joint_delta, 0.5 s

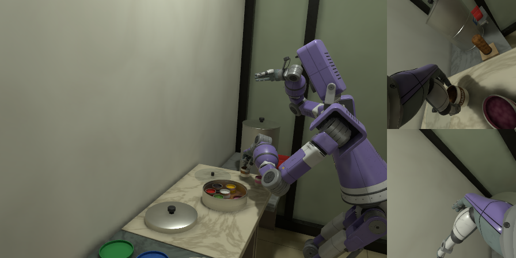R joints 103 53 -25 133 30 -115 138, 501 -291 548, 95 25 -17, 23 -97 -12, 96, tips 15 -12 123, 21 106 124, 4 106 125, -13 107 122. L joints 64 16 -58 110 23 -77 -1, 473 -66 65, 30 15 -94, -46 89 0, 28, tips 15 -16 124, 15 -75 125, 6 -44 69, -10 -40 61. Torso joints 428. Base. Camera 98 1574 744, 37 -89 -27, -92 -39 3

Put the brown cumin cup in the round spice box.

L524727593599828572245486t501481497i502517496m500500497r500499496
